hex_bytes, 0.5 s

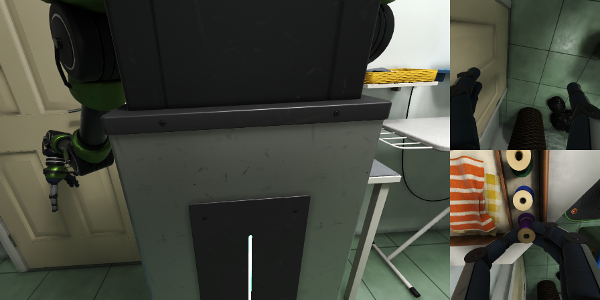R 19 359 891, -4 100 3, 5 3 -100, 17, tips 0 -17 145, 12 17 146, -12 17 146. L -695 498 753, -11 99 11, 10 12 -99, 126, tips 0 75 145, 12 -74 147, -12 -74 147. Base. Camera 1200, -1 39 92, 100 4 0

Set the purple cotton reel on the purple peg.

7FC804872800800800FBE800800800800800800800800800800800800800800800000800800800800800800800800800800800800
